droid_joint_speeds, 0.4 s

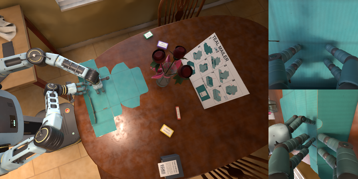R joints 102 -1 -115 100 51 -76 -65, 494 68 825, 72 0 -70, -70 1 -72, 20, tips 19 -18 131, 19 18 131, -19 18 131, -19 -18 131. L joints 88 8 -106 51 99 -76 132, 581 69 762, 0 0 -100, 0 -100 0, 51, tips 19 34 131, 19 -33 131, -19 -33 131, -19 33 131. Torso joints 581. Base. Camera 696 -307 1825, 10 25 -96, 94 -35 1

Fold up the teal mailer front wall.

[0.15, 0.13, 0.18, 0.43, 0.19, -0.21, 0.21, 0.81, 0.000, 0.000, 0.000, 0.000, -0.005, -0.001, 0.000, 0.001, 0.003, 0.000, 0.000, 0.000, 0.00, 0.00, 0.00, 0.00, 0.00, 0.00, 0.00, 0.54, 0.000, -0.004, 0.001, 0.000, 0.000, 0.000, 0.000, 0.000, 0.000, 0.000, 0.001, 0.002, -0.002, 0.000, 0.000, 0.000]
